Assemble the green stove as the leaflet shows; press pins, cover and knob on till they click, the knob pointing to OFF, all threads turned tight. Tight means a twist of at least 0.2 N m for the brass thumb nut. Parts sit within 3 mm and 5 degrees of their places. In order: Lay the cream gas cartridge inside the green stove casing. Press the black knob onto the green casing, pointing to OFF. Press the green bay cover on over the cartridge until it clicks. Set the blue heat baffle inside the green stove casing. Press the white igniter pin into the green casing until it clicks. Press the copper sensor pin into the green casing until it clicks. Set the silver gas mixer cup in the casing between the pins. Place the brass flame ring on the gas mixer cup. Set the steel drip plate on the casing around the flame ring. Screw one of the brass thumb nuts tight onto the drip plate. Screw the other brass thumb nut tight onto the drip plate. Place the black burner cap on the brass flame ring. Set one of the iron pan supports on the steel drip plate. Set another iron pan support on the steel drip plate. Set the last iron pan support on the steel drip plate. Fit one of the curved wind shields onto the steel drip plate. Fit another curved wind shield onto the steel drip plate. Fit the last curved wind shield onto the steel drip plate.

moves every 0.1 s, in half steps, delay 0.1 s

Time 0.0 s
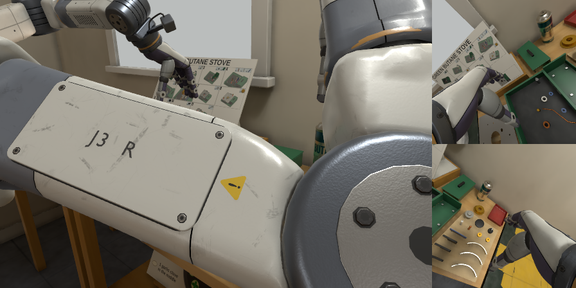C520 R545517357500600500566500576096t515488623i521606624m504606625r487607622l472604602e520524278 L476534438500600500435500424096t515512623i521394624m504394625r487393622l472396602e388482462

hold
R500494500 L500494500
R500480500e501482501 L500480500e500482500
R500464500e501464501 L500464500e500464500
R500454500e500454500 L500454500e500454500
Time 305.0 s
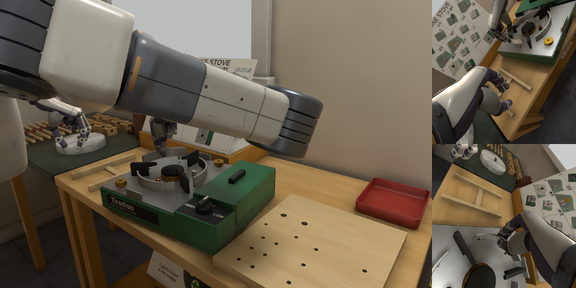C520 R462573445499600502457498590000t515538624i523552626m507552625r490543556l478542551e525530359 L400565446500600499406500465024t515472624i524433625m506433625r490460566l478461560e297499432

R501504499504500501500
R501508499507502504500
R500510497
R500510500
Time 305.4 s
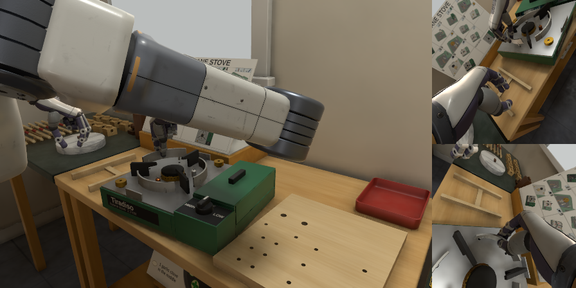C520 R462574445498600504457495590000t515538624i523552626m507552625r490543556l478542551e526531357 L400565446500600499406500465024t515472624i524433625m506433625r490460566l478461560e297499432

R500510500
R500512500
R500510500
R500510500
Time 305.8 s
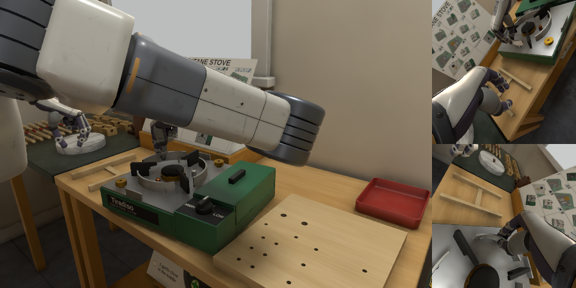C520 R462576445498600505458495590000t515538624i523552626m507552625r490543556l478542551e525532356 L400565446500600499406500465024t515472624i524433625m506433625r490460566l478461560e297499432

R500510500
R500510500
hold
hold
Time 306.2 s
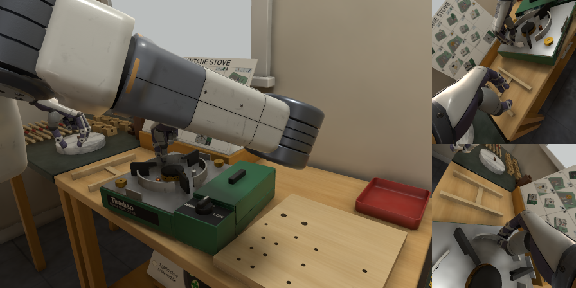C520 R462578445498600505458495590000t515538624i523552626m507552625r490543556l478542551e525533356 L400565446500600499406500465024t515472624i524433625m506433625r490460566l478461560e297499432

Rt501512496i499494498m499495498
Rt500504499i500498499m500498499
Rt500499500i500501500m500501500
Rt500497500i500503500m500503500
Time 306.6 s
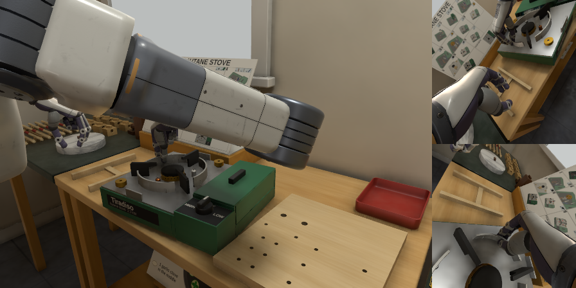C520 R462578445498600505458495590000t515538624i524552626m507552625r490543556l478542551e525533356 L400565446500600499406500465024t515472624i524433625m506433625r490460566l478461560e297499432

Rt500495500i500505500m500505500
R500502500t500493500i500511500m500510500r500500503l501498502
Rt500496500i500508500m500507500r500499504l500499503
Rt500499500i500504500m499504500r500498507l500499504
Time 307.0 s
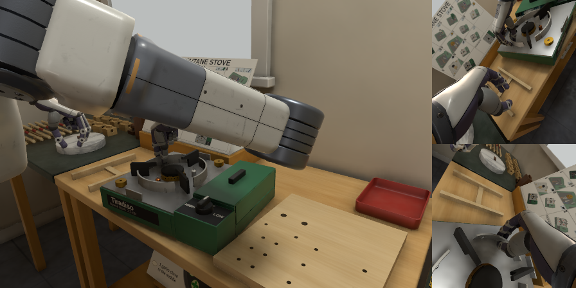C520 R462578445498600505458495590010t515533624i524557626m507558625r490542556l478542551e525533356 L400565446500600499406500465024t515472624i524433625m506433625r490460566l478461560e297499432

R500496500m499500500r500499504l500499503
R500476500r500500504l501497504
R500452500r500500502l501498503
R500422500r500500502l501500504
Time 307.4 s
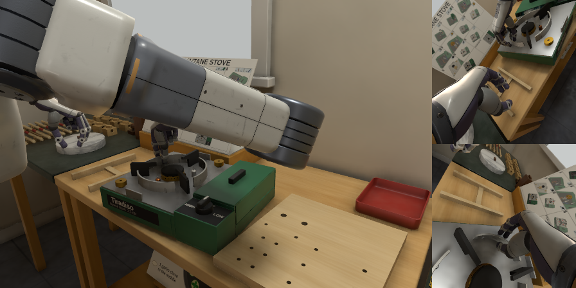C520 R462577445498600505458495590015t515532624i524561626m506562625r490541563l478540556e525532356 L400565446500600499406500465024t515472624i524433625m506433625r490460566l478461560e297499432

R501400499r500500502l500500502
R506382494r500500502e517442514
R515384484r500499501
R544408459499500499500
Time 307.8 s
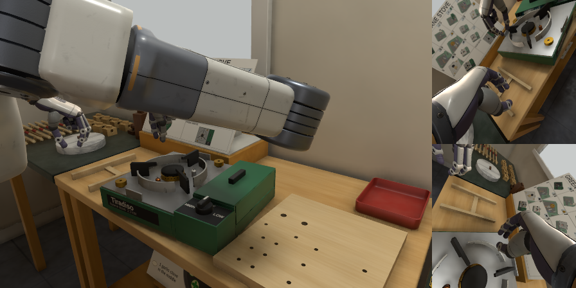C520 R462559444498600505458495590014t515532624i524561626m506561625r490541565l479539559e528525359 L400565446500600499406500465024t515472624i524433625m506433625r490460566l478461560e297499432

R570442429l500501500
R593474409496498499500
R600492402496498499500
R601500400496500499500
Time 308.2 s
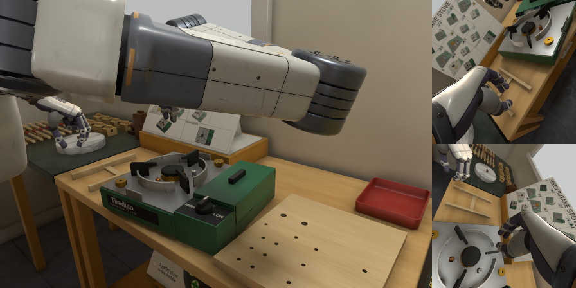C520 R474545433499600504457496590014t515532624i524561626m506561625r490540566l478539559e535516346 L400565446500600499406500465024t515472624i524433625m506433625r490460566l478461560e297499432

R600500402496500499500
R600500402
R597500404496498499500
R581502420
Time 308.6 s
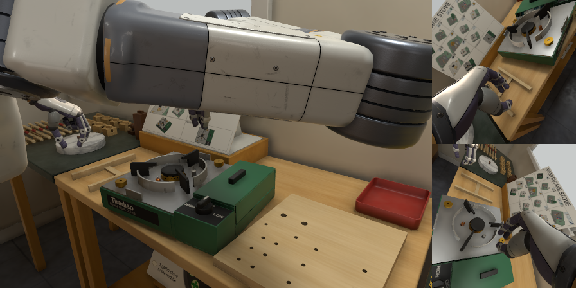C520 R497545411500600502457498590014t515532624i524561626m506561625r490540566l478539559e540507311 L400565446500600499406500465024t515472624i524433625m506433625r490460566l478461560e297499432

R560500442496500499500
R534502469
hold
hold
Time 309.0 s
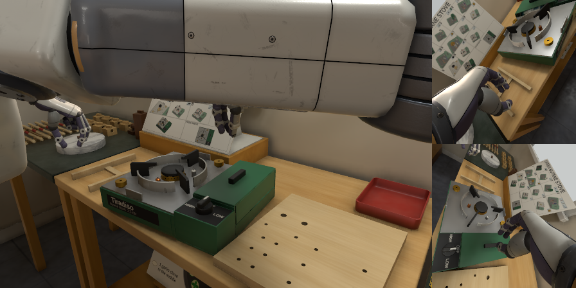C520 R507545401500600500457500590014t515532624i524561626m506561625r490540566l478539559e539503301 L400565446500600499406500465024t515472624i524433625m506433625r490460566l478461560e297499432

R500500500
hold
hold
hold
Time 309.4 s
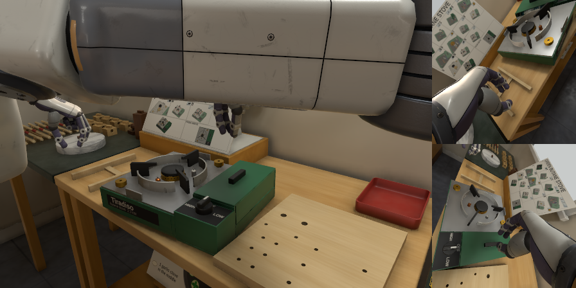C520 R507545401500600500457500590014t515532624i524561626m506561625r490540566l478539559e539503301 L400565446500600499406500465024t515472624i524433625m506433625r490460566l478461560e297499432

hold
hold
hold
hold
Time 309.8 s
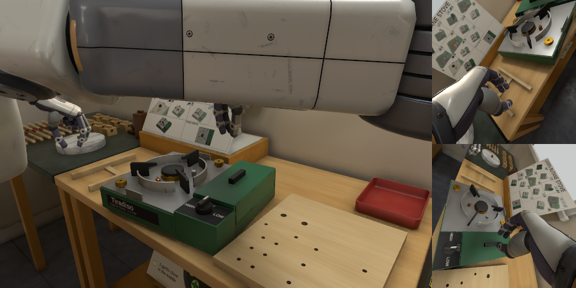C520 R507545401500600500457500590014t515532624i524561626m506561625r490540566l478539559e539503301 L400565446500600499406500465024t515472624i524433625m506433625r490460566l478461560e297499432

hold
hold
hold
hold
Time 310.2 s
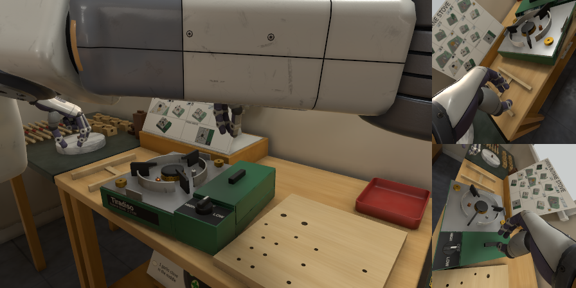C520 R507545401500600500457500590014t515532624i524561626m506561625r490540566l478539559e539503301 L400565446500600499406500465024t515472624i524433625m506433625r490460566l478461560e297499432

done
